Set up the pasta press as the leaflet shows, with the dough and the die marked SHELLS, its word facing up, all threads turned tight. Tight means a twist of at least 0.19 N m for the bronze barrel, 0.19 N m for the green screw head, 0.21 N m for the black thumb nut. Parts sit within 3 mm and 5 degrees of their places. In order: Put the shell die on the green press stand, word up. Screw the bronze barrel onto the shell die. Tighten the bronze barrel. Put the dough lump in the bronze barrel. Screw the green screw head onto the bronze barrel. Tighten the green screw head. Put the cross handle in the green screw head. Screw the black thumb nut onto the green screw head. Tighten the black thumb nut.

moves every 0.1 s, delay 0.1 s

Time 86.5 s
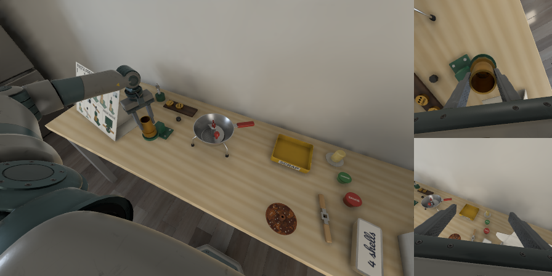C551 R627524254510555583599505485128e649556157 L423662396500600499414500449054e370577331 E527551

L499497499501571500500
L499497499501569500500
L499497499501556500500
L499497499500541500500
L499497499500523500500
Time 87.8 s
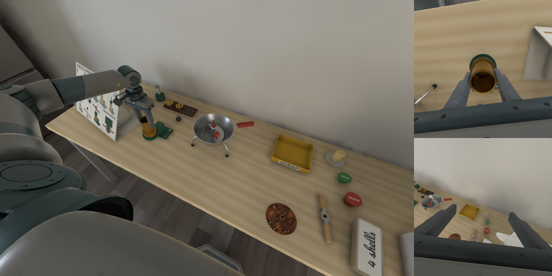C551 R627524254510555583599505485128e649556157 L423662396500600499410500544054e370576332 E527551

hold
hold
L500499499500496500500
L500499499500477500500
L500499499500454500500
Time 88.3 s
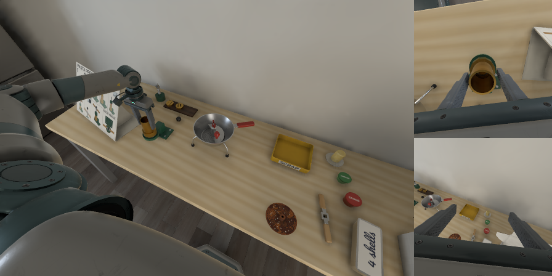C551 R627524254510555583599505485128e649556157 L423662396500600499409500541068e371576332 E527551

L500499499500438500500
L500499499500431500500
L500499499501428500500
L500499499500428500500e500500500
L500499499500428500500
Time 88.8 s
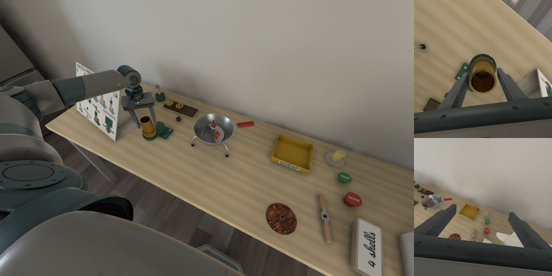C551 R627524254510555583599505485128e649556157 L423662396500600499412500453068e370577331 E527551

L500499500500428500500
L500499499500427500500
L500499499500427500500
L500499499501428500500
L500499499501428500500
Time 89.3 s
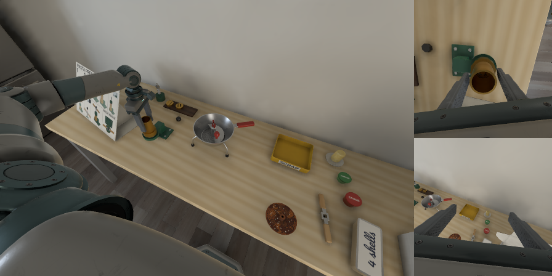C551 R627524254510555583599505485128e649556157 L423662396500600499498499400068e370578331 E527551

L499500498500428500500
L499499499500428500500
L499499499500428500500
L500499499500428500500
L500499499500428500500
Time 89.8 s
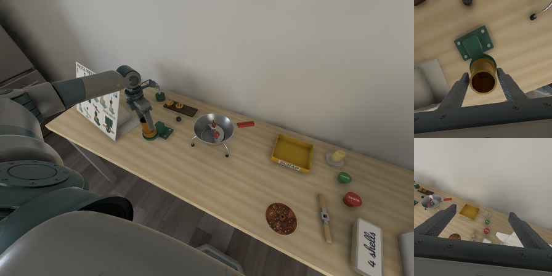C551 R627524254510555583599505485128e649556157 L423662396500600500586500448068e370579330 E527551

L500499499500428500500e500500500
L500499499501427500500
L499499499501427500500
L499499499500428500500
L499499499500428500500
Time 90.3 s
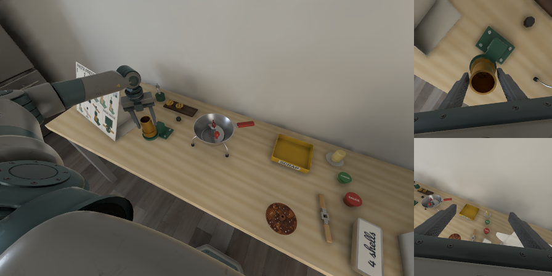C551 R627524254510555583599505485128e649556157 L423662396500600501587500550068e370580330 E527551

L500499499500428500500
L500499499500428500500
L500499499500428500500
L499499499500435500500
L499499499500444500500
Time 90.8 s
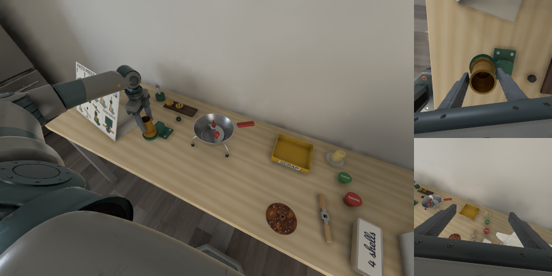C551 R627524254510555583599505485128e649556157 L423662396500600500500500600068e370582330 E527551

L499499499500459500500
L500499499500474500472
L500499499500487500500
hold
hold
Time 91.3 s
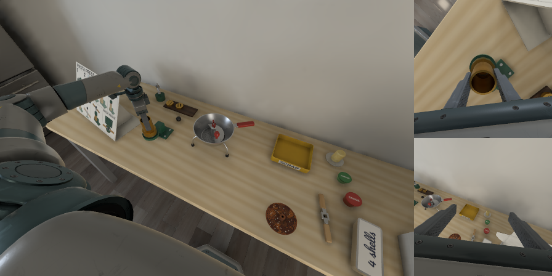C551 R627524254510555583599505485128e649556157 L423662396500600500454500589054e371582330 E527551

L500499499500501500500
L500499499500512500500
L500499499500526500500
L500499499500544500500
L500499499500557500500
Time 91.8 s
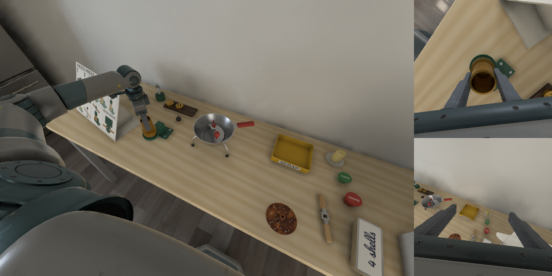C551 R627524254510555583599505485128e649556157 L423662396500600500470500596054e371582330 E527551

L500499499500566500500
L500500499500569500500
L500500499500571500500
L500500499500571500500
L500500498500571500500
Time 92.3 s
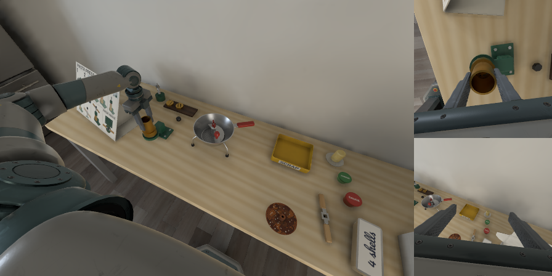C551 R627524254510555583599505485128e649556157 L423662396500600500562500579054e370581330 E527551

L500500498500571500500
L500500498500571500500
L500500498500571500500
L500500498500571500500
L500500498500571500500
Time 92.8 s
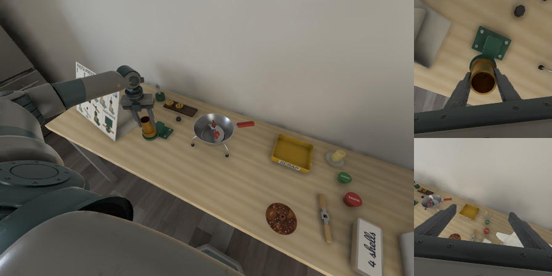C551 R627524254510555583599505485128e649556157 L423662396500600500599500487054e370579330 E527551

L499500498500571500500
L499500498500571500500
L499500498500571500500e500494502
L499499498500571500500
L499499498500571500500
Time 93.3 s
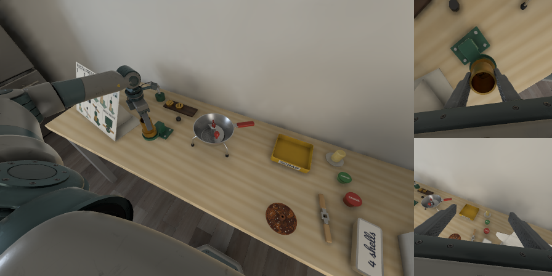C551 R627524254510555583599505485128e649556157 L423662396500600500539500408054e370578331 E527551

L499499498500571500500
L499499499500570500500
L499499499500570500500
L499499499500571500500
L499500499500571500500
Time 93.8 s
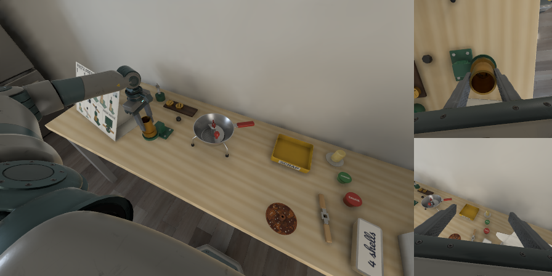C551 R627524254510555583599505485128e649556157 L423662396500600500449500414054e370577331 E527551

L499500499500571500500
L499499499500571500500
L499499499500571500500
L499499499500562500500
L499499499500548500500
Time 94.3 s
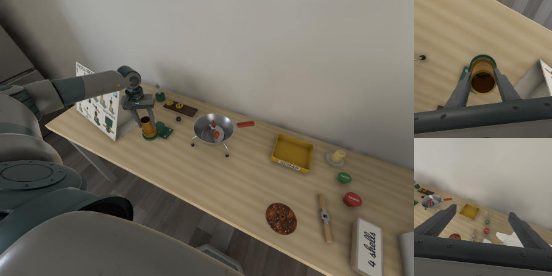C551 R627524254510555583599505485128e649556157 L423662396500600499400500510054e370576332 E527551

L499499499500530500500
hold
L500499499500506500500
hold
hold
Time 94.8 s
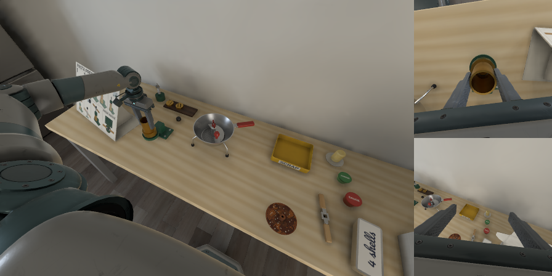C551 R627524254510555583599505485128e649556157 L423662396500600499410500544054e370576332 E527551

hold
L500499499500500500514
hold
hold
hold
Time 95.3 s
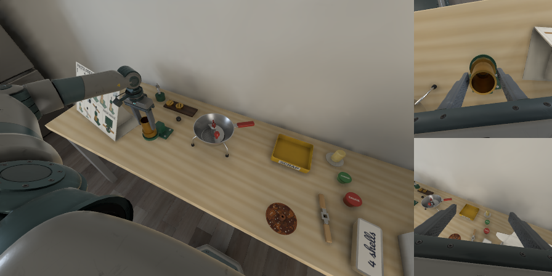C551 R627524254510555583599505485128e649556157 L423662396500600499410500544068e370576332 E527551

L499499499500495500500
L499499499500475500500
L499499499500453500500
L500499499500437500500
L500499499500431500500
L500500499500429500500
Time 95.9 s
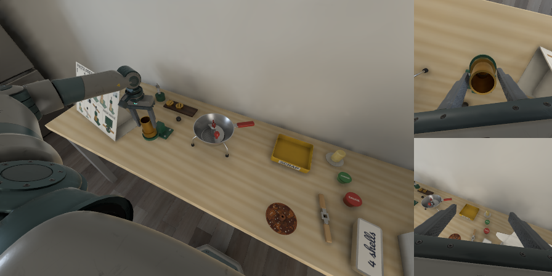C551 R627524254510555583599505485128e649556157 L423662396500600499400500492068e370577331 E527551

L500500499500429500500
L500499499500429500500e500500500
L500499499500429500500
L500498500501429500500
L499499499500429500500
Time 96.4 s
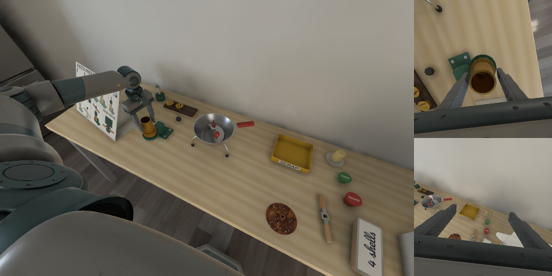C551 R627524254510555583599505485128e649556157 L423662396500600499456500410068e370577331 E527551

L499499499500429500500
L499499499500429500500
L500499499500429500500
L500500499500429500500
L500499500501429500500
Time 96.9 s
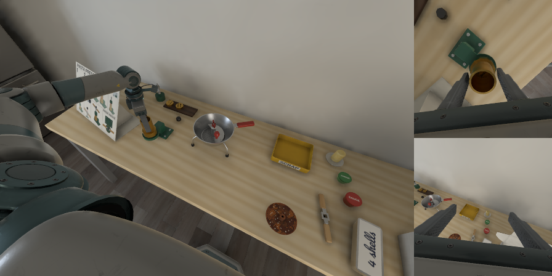C551 R627524254510555583599505485128e649556157 L423662396500600500546499411068e370578331 E527551

L500499500501429500500
L500499499500429500500
L500499499500429500500
L499499499500429500500
L499499499500429500500e501500501
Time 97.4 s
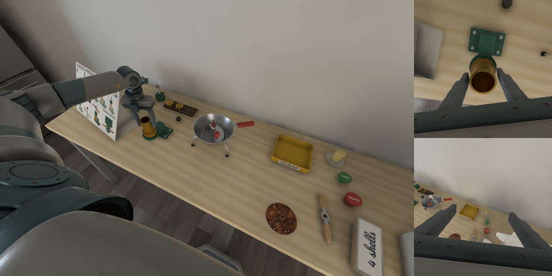C551 R627524254510555583599505485128e649556157 L423662396500600500600500505068e370580330 E527551

L499500499500429500500
L500499499500431500500
L500499499500439500500
L500499499500450500500
L500499499500466500500
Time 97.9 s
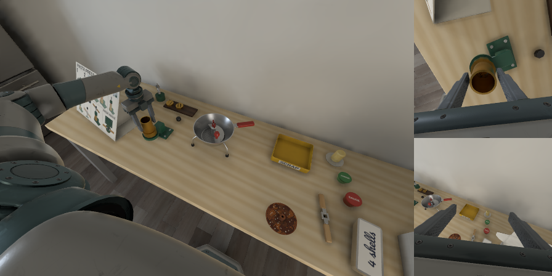C551 R627524254510555583599505485128e649556157 L423662396500600500551500586068e370581330 E527551

L500499499500480500472
L499499499500490500500
hold
L499499499
L499499499500504500500
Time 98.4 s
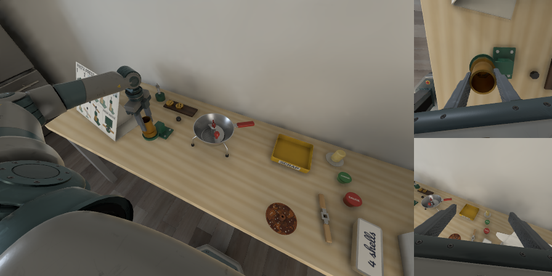C551 R627524254510555583599505485128e649556157 L423662396500600500528500596053e370581330 E527551

L499499499500516500500
L499499499500532500500
L499499499500549500500
L499499499500562500500
L499499499500570500500
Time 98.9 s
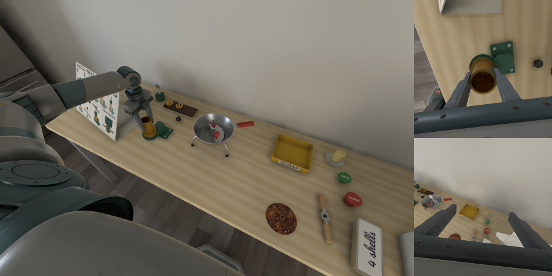C551 R627524254510555583599505485128e649556157 L423662396500600500556500583053e370581330 E527551

L499499499500573500500
L499499499500572500500
L499499499500571500500
L499499499500571500500
L499499499500571500500
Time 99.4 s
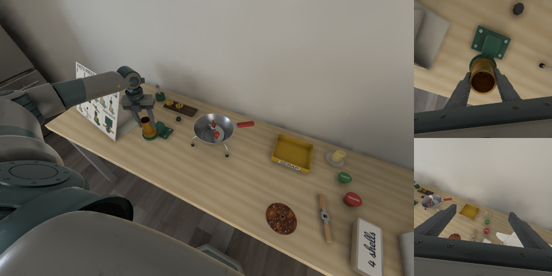C551 R627524254510555583599505485128e649556157 L423663396500600500599500484053e370579330 E527551

L500499499500570500500
L500499499500570500500
L500499499500570500500
L500499499500571500500
L500499499500571500500
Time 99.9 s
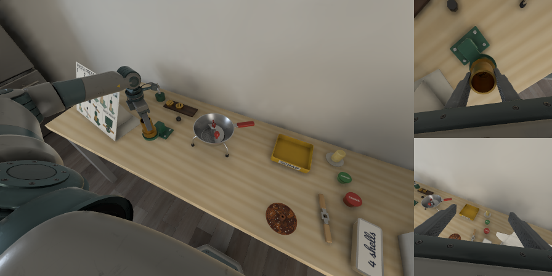C551 R627524254510555583599505485128e649556157 L423663396500600500537500407053e370578331 E527551

L500499499500572500500
L499499499500573500500
L499499498500574500500
L499499498500574500500
L499499498500574500500
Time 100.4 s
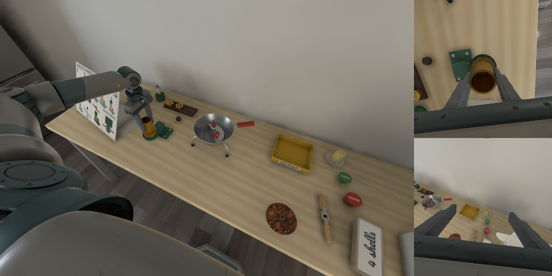C551 R627524254510555583599505485128e649556157 L423663396500600500437500423053e370577331 E527551

L500499498500574500500
L500499498500574500500
L500499498500563500500e501497502
L499499498500547500500
L499499498500529500500
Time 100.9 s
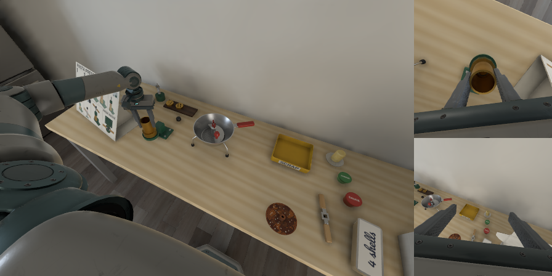C551 R627524254510555583599505485128e649556157 L423663396500600500401500513053e370576331 E527551

L499499498500515500500
hold
hold
hold
L499499498500501500519
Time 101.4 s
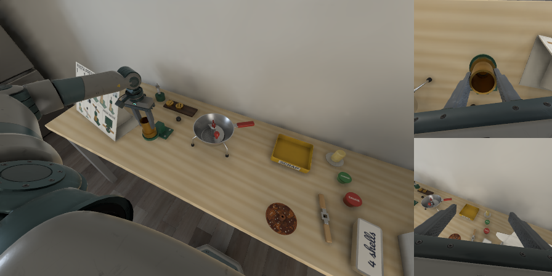C551 R627524254510555583599505485128e649556157 L423663396500600500405500530053e370576331 E527551

hold
L500499499
hold
hold
hold
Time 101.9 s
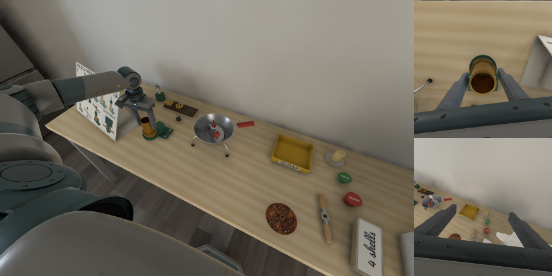C551 R627524254510555583599505485128e649556157 L423663396500600500405500531072e370576332 E527551

hold
hold
L499493499
L499485499
L499471499
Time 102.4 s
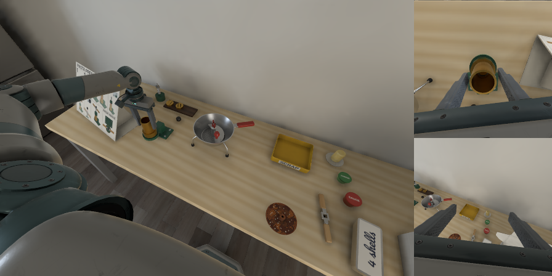C551 R627524254510555583599505485128e649556157 L423661396500600500405500531072e370576331 E527551

L501459499500498500500
L506445500502489498500
L513435501504478495500
L526432501506465492500
L538434502507455489500
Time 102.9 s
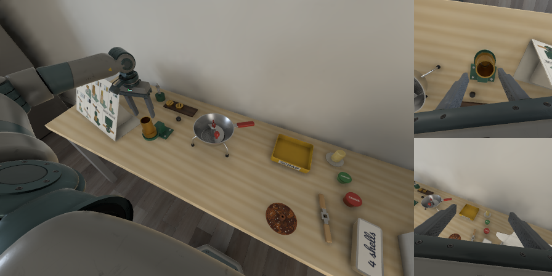C551 R627524254510555583599505485128e649556157 L427639396504600504401503510072e367569330 E527551

L549442501506449485500
L555450501505446483500
L557459499504446480500e507498508
L556464498503447479500
L555469497501448477500
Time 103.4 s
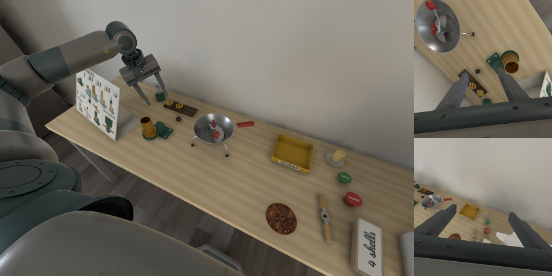C551 R627524254510555583599505485128e649555157 L449618397518596521424527440072e369567333 E527551

L554471496499449475500
L553474494498450473500
L553475492497451472500
L554476491495453470500
L555477489494454469500
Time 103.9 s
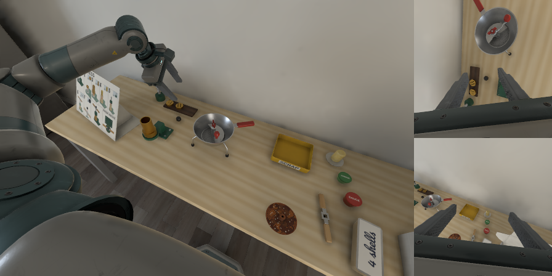C551 R627524254510555583599505485128e649555157 L472607395531587537496540409072e375570338 E527551

L555477487492455467500
L556477485491456466500
L553478483491460467500
L547481482491466470500
L536486484493475476500
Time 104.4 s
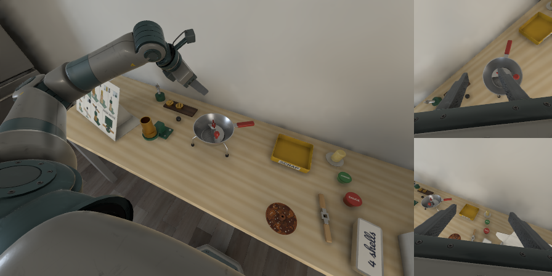C551 R627524254510555583599505485128e648555157 L495598389542575550564515424072e388580345 E527551

L524490488495483483500
L513494493497490489500
L505496496
hold
hold
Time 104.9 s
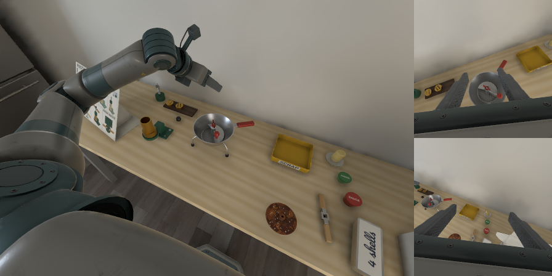C551 R627524254510555583599505485128e648555157 L501596386546570554576500435072e393585347 E527551

hold
hold
hold
L498500500
hold
L498500500
L498500500
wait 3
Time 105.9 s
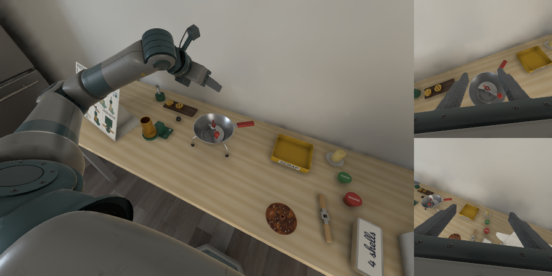C551 R627524254510555583599505485128e648555157 L501596386546570554576500435072e393585347 E527551

hold
B501505500
B503514500
B504524500
B505532500
B507540500
B509548500
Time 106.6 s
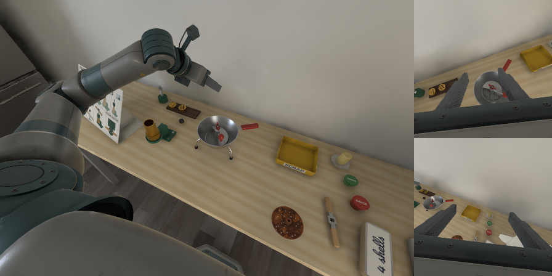C551 R626524255509555583599505485128e646555159 L500596387546571554576500435072e389585349 E527551

B510554500
B510558500
B511562500
B512565500
B512566500
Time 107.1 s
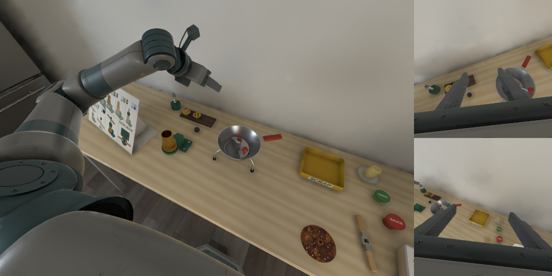C551 R627524254510555583599505485128e645555159 L501596386546570554576500435072e389585350 E527551

B512567501
B512566501
B511563500
B510559500
B510555500
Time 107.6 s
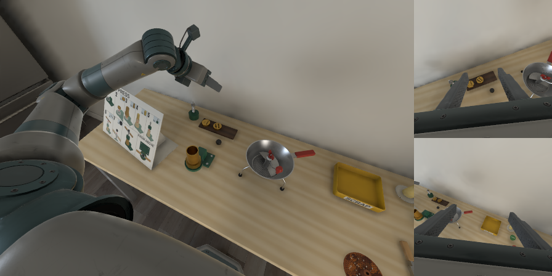C551 R627524254510555583599505485128e646555158 L501596386546570554576500435072e391585348 E527551

B509549500
B507542500
B506535500
B505526500
B503517500
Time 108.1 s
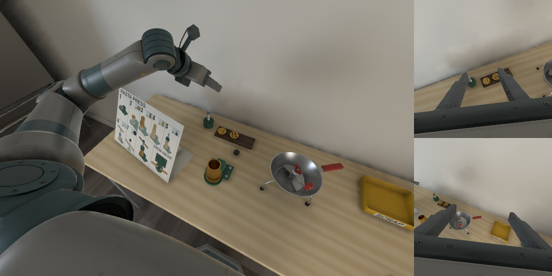C551 R627524254510555583599505485128e649555157 L501596386546570554576500435072e393585347 E527551

B501508500
hold
hold
hold
hold
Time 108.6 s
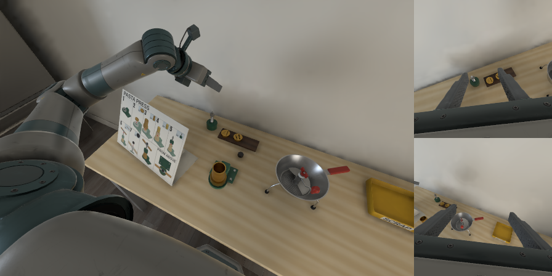C551 R627524254510555583599505485128e648556157 L501596386546570554576500435072e393585347 E527551

hold
hold
hold
hold
hold
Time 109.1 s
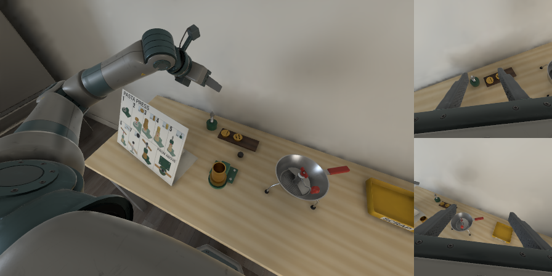C551 R627524254510555583599505485128e649555157 L501596386546570554576500435072e393585347 E527551

E488504
E461513
E430523
E410530
E411530
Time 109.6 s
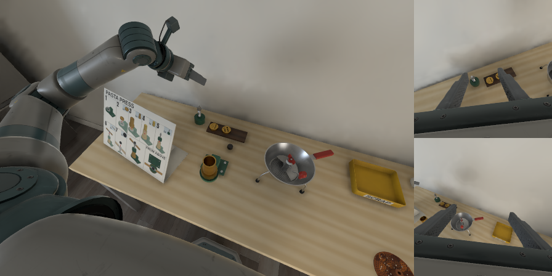C554 R620523278494555583600505504128e659554187 L472595385535570562587500450072e373583326 E516555

E434522
hold
hold
hold
hold
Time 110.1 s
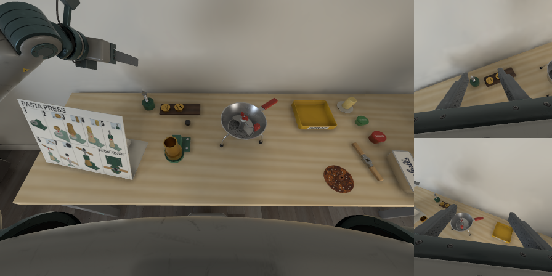C560 R601521312471555579595505531128e664552235 L429593373517570569597500476072e350581289 E500560

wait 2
R500500499
R504506501500501500500
R510514505499502500500
R521529511498503500500
R532541517497504500460
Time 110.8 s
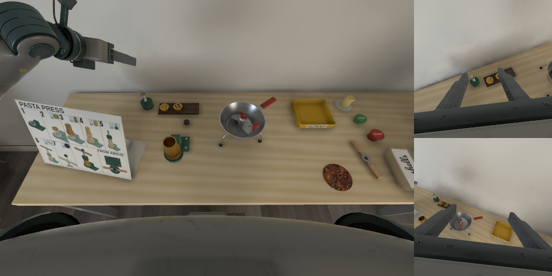C560 R604525314472555578595506530128e664557235 L429593373517570569597500477072e350581289 E500560

R539552522497505500460
R543557526497507499460
R543559528496508499470e491546486
R543559530496509499500
R543558531496509499500
